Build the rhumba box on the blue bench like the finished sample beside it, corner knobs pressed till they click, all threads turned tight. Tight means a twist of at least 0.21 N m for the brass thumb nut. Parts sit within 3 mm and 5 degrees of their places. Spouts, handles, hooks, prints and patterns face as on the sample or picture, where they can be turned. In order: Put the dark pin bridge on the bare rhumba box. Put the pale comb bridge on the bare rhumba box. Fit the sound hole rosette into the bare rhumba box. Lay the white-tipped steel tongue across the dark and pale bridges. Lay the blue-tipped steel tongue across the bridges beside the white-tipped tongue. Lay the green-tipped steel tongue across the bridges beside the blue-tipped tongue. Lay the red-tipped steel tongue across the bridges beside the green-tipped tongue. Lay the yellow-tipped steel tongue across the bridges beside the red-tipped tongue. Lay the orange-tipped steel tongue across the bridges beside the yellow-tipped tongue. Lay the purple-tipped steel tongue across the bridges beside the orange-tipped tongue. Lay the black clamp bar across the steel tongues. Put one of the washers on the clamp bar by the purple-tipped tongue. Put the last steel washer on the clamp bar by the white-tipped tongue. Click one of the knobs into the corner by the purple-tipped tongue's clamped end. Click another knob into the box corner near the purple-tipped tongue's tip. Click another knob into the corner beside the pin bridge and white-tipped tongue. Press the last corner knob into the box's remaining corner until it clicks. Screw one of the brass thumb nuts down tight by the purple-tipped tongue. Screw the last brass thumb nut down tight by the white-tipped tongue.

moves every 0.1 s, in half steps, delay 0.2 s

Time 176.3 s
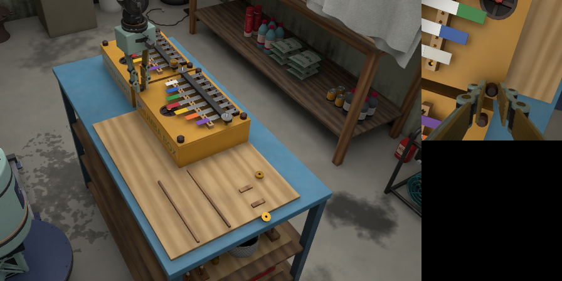C543 R436730576500600500424500435023e364566529

hold
hold
hold
R500494500
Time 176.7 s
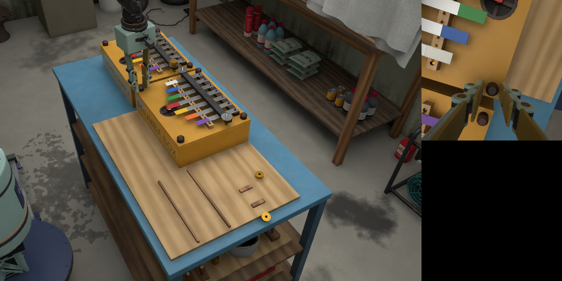C543 R436730576500600500424500435035e363565529

R502480499
R510468491500494500500
R527464477500484500500
R549464462500470500500
R569466446500458500500
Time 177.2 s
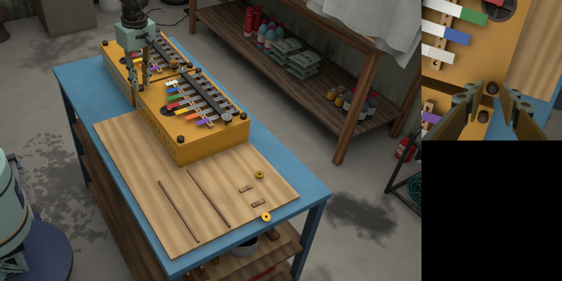C543 R437726576500600500425500434035e362564528

R586470432500448500500
R597476425498444501500
R602478422498440499510
R603484419497438497500
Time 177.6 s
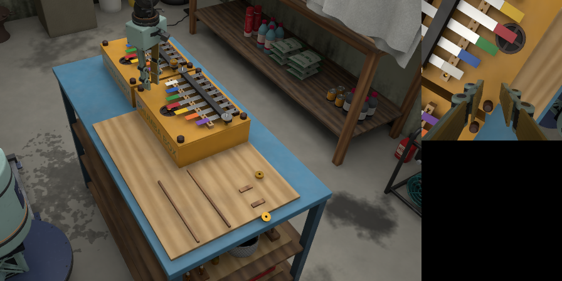C543 R450719566500600501446501416035e366565522

R603486417499438496500
R605492418497438497500
R605494418497438497500
R605498418497438497500
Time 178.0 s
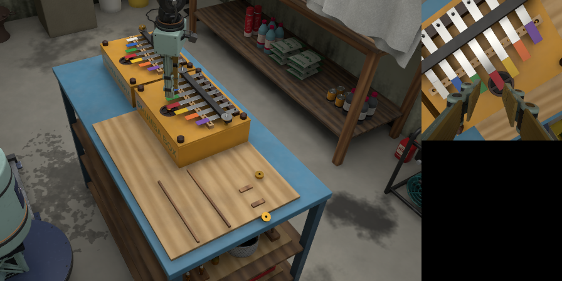C543 R471715549499600501486501401045e377569515

R604502417499440496500
R605506418499440496500
R605510418498438494500
R603514419496438495500
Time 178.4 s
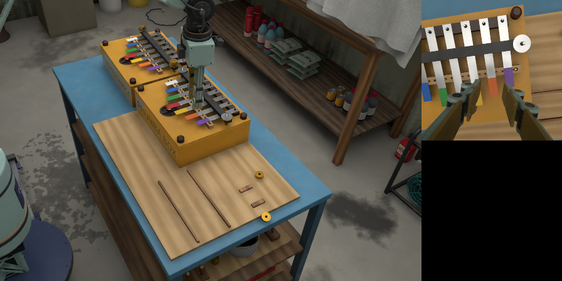C543 R492714533498600501530502405045e391576509

R603522419496438495500
R604528421499440496500
R602538422499440496500
R598546423498442494500
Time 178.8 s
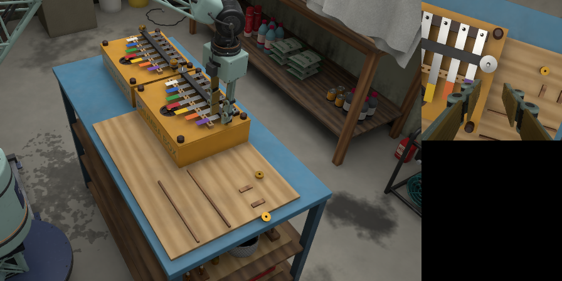C543 R511715518498600501564502423045e406587502

R594558430498446494500
R587570434498450494500
R572582447498458494500
R553584459498470494500
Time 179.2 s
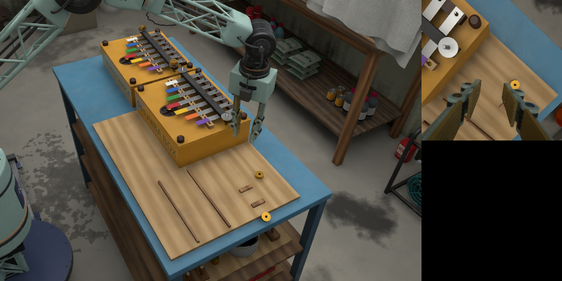C543 R533724500498600501592502461045e423602494

R534578475498480494500
R521570485496490495500
R511554495497496497500
R504536499499498496500
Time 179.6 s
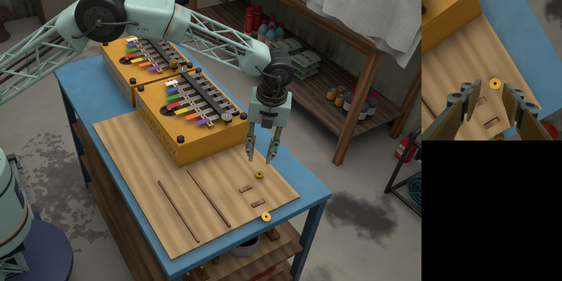C543 R545740491498600501599502484045e435617490

R500522500
hold
hold
hold
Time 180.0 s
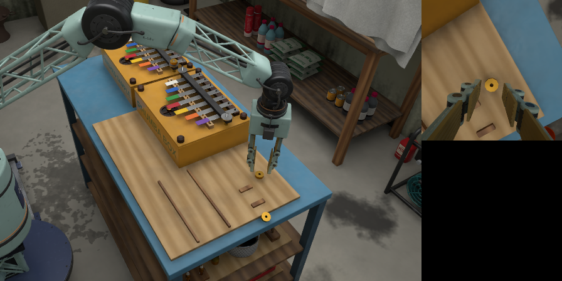C543 R546749490500600500599501486045e437620490

hold
hold
R501510502
R501522502
R500534500
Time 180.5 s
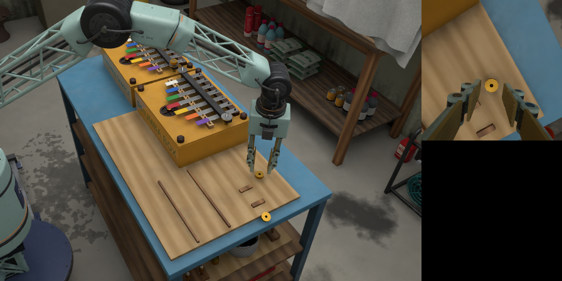C543 R546749490500600500599500486045e437619490

R500534500
R500530500
R500522500
R500512500
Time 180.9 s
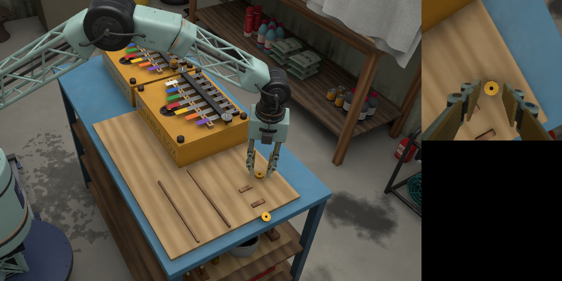C543 R546754491500600500599500486045e438622490

R500504500500500500478
hold
hold
hold
